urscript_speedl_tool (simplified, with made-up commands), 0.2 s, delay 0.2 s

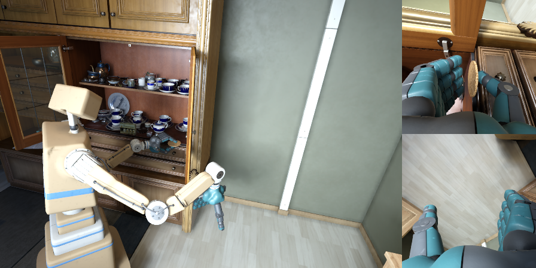R 110 902 977, 0 100 -1, -53 0 85, 156, tips 0 -96 181, 43 93 184, 14 93 184, -14 93 184, -43 93 184. L -167 813 1598, 88 10 46, -4 99 -15, 31, tips 0 31 180, 43 -26 183, 14 -26 183, -14 -26 183, -43 -26 183. Camera 1618, 3 41 91, 100 -6 0

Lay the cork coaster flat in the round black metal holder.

right: speedl(in_tool([0.000, 0.000, 0.000, 0.00, 0.00, 0.00]), a=5)
right: rq_move(0)
right: set_thumb([0.000, 0.000, 0.000])
right: set_index([0.000, 0.000, 0.000])
right: set_middle([0.000, 0.000, 0.000])
right: set_ring([0.000, 0.000, 0.000])
right: set_little([0.000, 0.000, 0.000])
left: speedl(in_tool([-0.008, 0.015, -0.014, 0.25, -0.02, 0.23]), a=5)
left: rq_move(227)
left: set_thumb([0.000, -0.011, 0.000])
left: set_index([0.000, 0.012, 0.000])
left: set_middle([0.000, 0.012, 0.000])
left: set_ring([0.000, 0.012, 0.000])
left: set_little([0.000, 0.012, 0.000])
